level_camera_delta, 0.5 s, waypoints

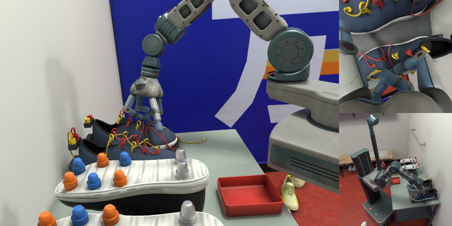R -119 335 834, -25 96 -16, -51 1 86, 84, tips 0 -126 136, 7 0 131, 0 -23 98, -8 0 132. Base. Camera 433, -2 34 94, 100 7 0

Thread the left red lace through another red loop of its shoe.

R494506507518502510500t500500500i498500498m500500500r503500498 B500500501
